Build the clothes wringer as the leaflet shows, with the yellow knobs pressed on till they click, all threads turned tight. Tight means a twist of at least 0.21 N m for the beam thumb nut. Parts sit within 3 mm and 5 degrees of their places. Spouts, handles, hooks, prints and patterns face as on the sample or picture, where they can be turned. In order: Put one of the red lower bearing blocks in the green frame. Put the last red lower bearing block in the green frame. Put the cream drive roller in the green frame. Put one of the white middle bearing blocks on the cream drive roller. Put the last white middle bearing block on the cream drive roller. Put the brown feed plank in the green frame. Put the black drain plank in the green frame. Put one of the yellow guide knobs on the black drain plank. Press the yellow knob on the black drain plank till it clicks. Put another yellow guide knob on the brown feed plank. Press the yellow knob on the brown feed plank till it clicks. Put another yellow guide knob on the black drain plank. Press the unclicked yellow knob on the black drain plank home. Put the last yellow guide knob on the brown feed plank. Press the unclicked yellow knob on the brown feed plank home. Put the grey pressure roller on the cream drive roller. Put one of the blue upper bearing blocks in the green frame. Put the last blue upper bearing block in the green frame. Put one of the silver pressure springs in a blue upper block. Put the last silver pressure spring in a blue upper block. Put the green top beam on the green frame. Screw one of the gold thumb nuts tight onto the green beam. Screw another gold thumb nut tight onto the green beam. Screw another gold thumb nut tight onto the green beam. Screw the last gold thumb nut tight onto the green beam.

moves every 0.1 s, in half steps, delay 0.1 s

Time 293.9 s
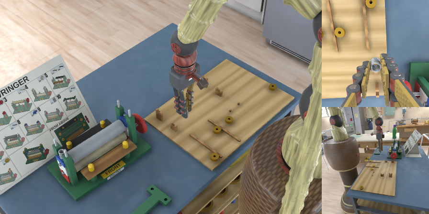C547 R501771510501600500426501433018e544616470

R404446505500502503500
R404444505
R406444504498502501500
R403446504
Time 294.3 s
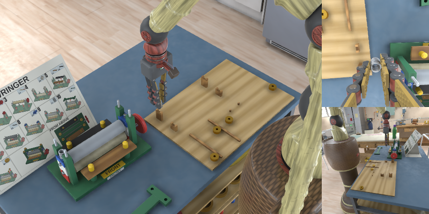C547 R482761511500600500425500434018e540615468

R403454504500502500500
R408484504501502502500
R421522504
R456558502
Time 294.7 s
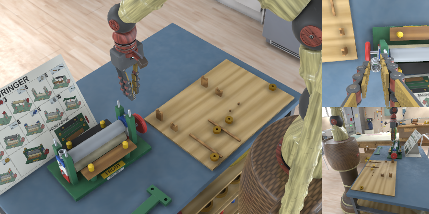C547 R459754512501600500424501435018e527621469

R487574500
R507564499
R510542500
R507518499
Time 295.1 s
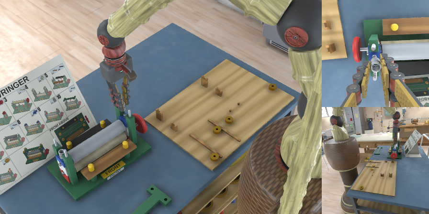C547 R455767512501600500424500435018e522627471

hold
hold
R503498500
hold
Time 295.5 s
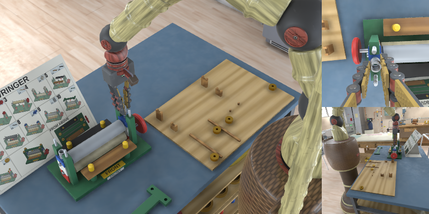C547 R455769512500600500424500435018e522628472

hold
R506496501
hold
hold
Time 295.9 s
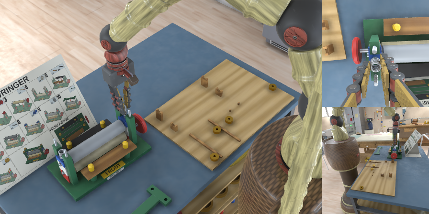C547 R455769512500600500424500435018e522629472

hold
R504502499
R504506499
R504508499
R503506500
